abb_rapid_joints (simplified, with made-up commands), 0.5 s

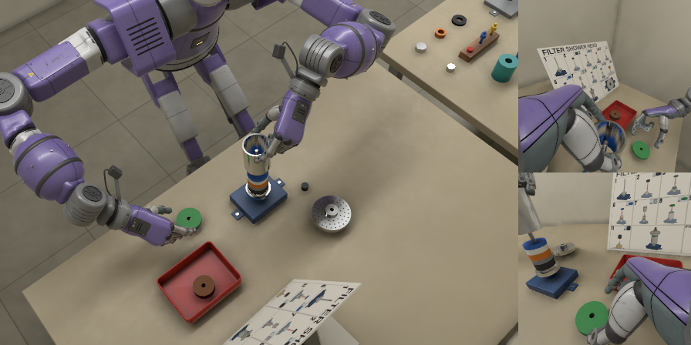R joints -30 91 48 101 138 -44 -17, 460 -315 53, -16 62 -77, 97 25 0, 42, tips 15 8 125, 15 86 126, 7 43 74, -10 40 66. L joints 111 22 -56 103 79 -68 59, 494 -118 227, -32 -56 -76, -87 50 0, 36, tips 15 -11 124, 15 -80 125, 7 -44 66, -10 -41 60. Torso joints 313. Base. Camera 1044 -469 1142, -45 29 -84, 57 82 -2
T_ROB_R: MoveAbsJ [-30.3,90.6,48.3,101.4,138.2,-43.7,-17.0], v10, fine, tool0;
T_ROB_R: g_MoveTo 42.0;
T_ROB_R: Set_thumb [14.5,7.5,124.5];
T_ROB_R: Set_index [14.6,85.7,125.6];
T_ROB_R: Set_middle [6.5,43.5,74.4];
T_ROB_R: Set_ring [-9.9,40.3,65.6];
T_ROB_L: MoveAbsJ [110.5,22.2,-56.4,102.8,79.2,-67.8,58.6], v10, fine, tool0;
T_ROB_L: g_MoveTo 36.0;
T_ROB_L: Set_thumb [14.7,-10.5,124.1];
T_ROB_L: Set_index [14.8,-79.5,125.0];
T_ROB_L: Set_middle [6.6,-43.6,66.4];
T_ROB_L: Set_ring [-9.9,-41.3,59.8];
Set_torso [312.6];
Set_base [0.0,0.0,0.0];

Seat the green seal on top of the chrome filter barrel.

T_ROB_R: MoveAbsJ [-30.5,90.7,48.0,102.1,137.8,-42.9,-16.8], v10, fine, tool0;
T_ROB_R: g_MoveTo 41.5;
T_ROB_R: Set_thumb [14.5,7.7,124.5];
T_ROB_R: Set_index [14.7,85.9,125.6];
T_ROB_R: Set_middle [6.5,43.5,73.7];
T_ROB_R: Set_ring [-9.9,40.2,65.7];
T_ROB_L: MoveAbsJ [108.2,22.8,-57.2,103.6,77.6,-66.3,58.0], v40, fine, tool0;
T_ROB_L: g_MoveTo 21.5;
T_ROB_L: Set_thumb [15.0,-16.2,123.8];
T_ROB_L: Set_index [14.9,-74.9,125.4];
T_ROB_L: Set_middle [6.6,-43.5,66.9];
T_ROB_L: Set_ring [-9.8,-41.4,59.7];
